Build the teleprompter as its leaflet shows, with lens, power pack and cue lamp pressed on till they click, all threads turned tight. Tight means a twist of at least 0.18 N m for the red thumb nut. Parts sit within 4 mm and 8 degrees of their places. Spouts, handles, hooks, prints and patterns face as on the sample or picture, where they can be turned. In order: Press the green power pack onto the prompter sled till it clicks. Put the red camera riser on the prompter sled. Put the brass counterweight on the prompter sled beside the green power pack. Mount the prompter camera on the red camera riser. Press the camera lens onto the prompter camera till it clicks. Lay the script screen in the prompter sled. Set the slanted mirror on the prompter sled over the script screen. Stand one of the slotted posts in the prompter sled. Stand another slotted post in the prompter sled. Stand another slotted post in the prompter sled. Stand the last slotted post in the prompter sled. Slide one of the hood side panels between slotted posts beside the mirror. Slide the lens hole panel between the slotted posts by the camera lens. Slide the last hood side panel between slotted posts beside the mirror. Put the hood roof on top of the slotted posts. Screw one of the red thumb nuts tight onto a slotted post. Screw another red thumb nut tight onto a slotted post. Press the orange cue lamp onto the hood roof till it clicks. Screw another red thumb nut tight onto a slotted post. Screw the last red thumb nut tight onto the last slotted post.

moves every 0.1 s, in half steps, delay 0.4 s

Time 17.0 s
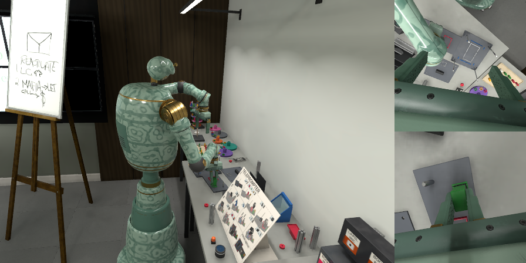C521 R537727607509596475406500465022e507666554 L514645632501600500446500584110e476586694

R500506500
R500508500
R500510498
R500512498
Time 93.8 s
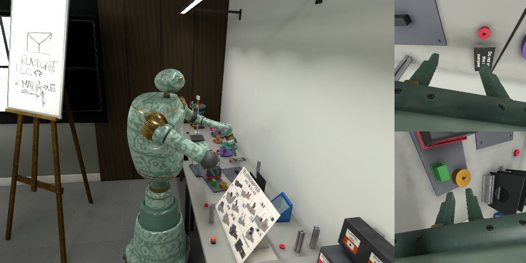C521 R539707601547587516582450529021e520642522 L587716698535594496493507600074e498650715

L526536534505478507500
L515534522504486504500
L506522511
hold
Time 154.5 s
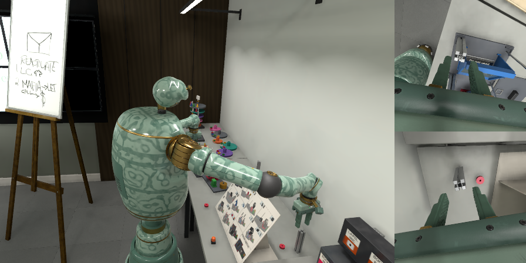C521 R627702478500600499406499465044e567625443 L500696676499600501594501534032e441649635

R496508499
R496520497
R496538497500498500500
R498550498
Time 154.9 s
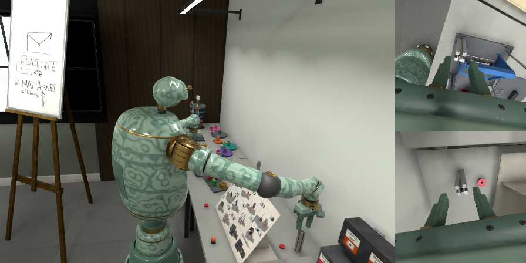C521 R628703477499600499406499466044e568627445 L500696676499600501594501534032e441649635

R498548500
R500534500
R500518500
hold
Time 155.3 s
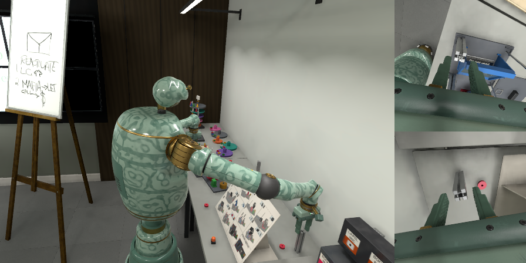C521 R627709476499600499406499465044e567629445 L500696676499600501594501534032e441649635

hold
hold
R500498500502500500484 L494484487
R500498500502502500460 L488472469
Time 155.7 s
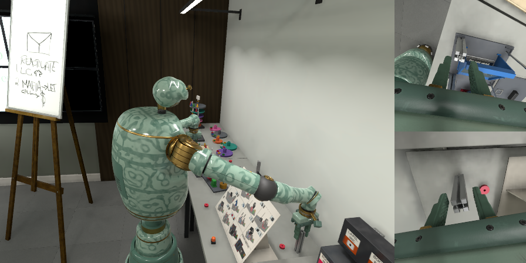C521 R627716476499600499406499465044e567633449 L500696676499600500594501534032e441649635

R498498498500502500462 L476472445
R498494498 L468482426e435500499
R500478500 L462490408
R500456502e504470481 L459494401
R493434507 L456496395
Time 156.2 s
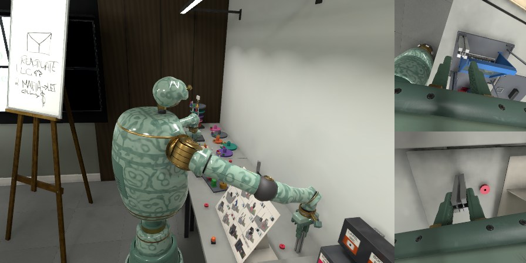C521 R627716477499600500406499465022e567633449 L499694673499600501594500534032e438649636

R484418514 L456496397
R470412530 L459498405
R458412546 L462498414e459484497
R451416555 L471498431e471490496
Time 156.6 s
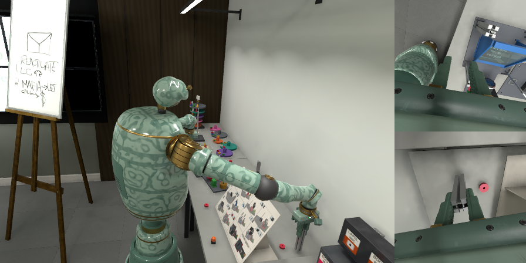C521 R627710477499600499406499466022e567628445 L491691653500600502594500534032e419646636

R449418557 L479498450
R451418559 L488498473
R449420559 L494500489
R449418559
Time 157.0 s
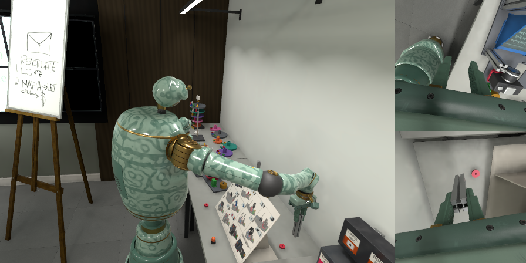C521 R621692484500600499406500466022e567620438 L483691634500600501594500534032e411642635

R449418559
R449418557e507454521
R449418557e508452527 L500498500
R449418559e506452531
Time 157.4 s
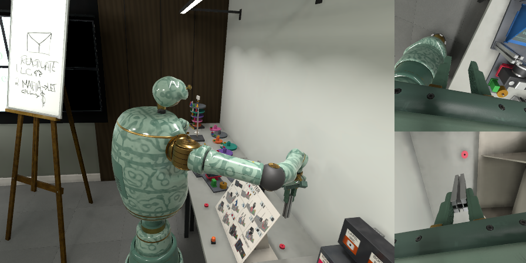C521 R610675496500600499406500466022e568612439 L481690629499600501594500534032e409641635

R449418559e505452536
R447416559e503448540
R445422560e500448544
R442436566e498452549
